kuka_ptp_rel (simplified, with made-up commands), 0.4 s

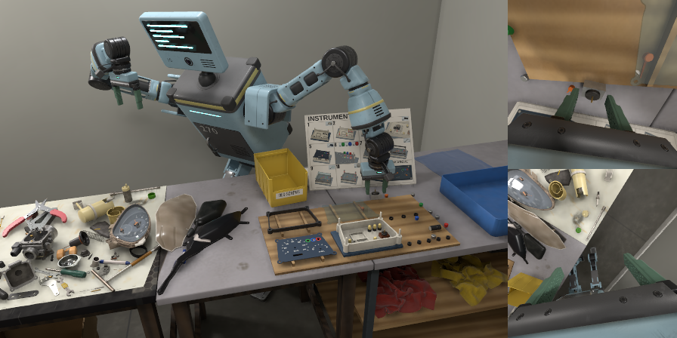R joints 149 40 -71 108 -57 115 -100, 393 -179 376, 0 0 -100, 0 -100 0, 110. L joints 42 132 -95 107 -33 33 -31, 13 664 41, -21 -6 -98, 54 -84 -6, 49. Torso joints 326. Base. Camera 1243 1065 792, -70 -55 -46, -59 81 -7

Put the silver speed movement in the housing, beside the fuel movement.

L: PTP_REL {A1 -0.23, A2 -1.34, A3 -0.16, A4 -0.37, A5 -0.15, A6 -1.01, A7 0.37}
